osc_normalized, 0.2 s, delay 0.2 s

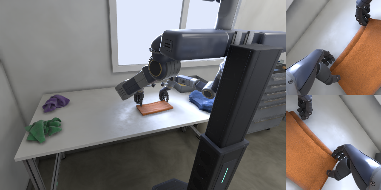R 577 -124 834, -24 -6 -97, 94 25 -25, 51, tips 15 14 124, 21 80 125, 4 79 125, -13 77 122, -28 81 110. L 582 96 837, -24 7 -97, -93 27 25, 51, tips 15 -13 125, 21 -80 125, 4 -79 125, -13 -77 122, -28 -81 110. Base. Camera -445 528 1491, 82 -36 -46, -38 -92 4

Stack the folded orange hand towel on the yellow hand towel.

[0.012, -0.002, 0.002, 0.000, 0.000, 0.000, -0.05, 0.000, 0.000, 0.000, 0.000, 0.000, 0.000, 0.000, 0.000, 0.000, 0.000, 0.000, 0.000, 0.000, 0.000, 0.000, 0.013, -0.002, 0.002, 0.000, 0.000, 0.000, -0.05, 0.000, 0.000, 0.000, 0.000, 0.000, 0.000, 0.000, 0.000, 0.000, 0.000, 0.000, 0.000, 0.000, 0.000, 0.000, 0.000, 0.000, 0.000]
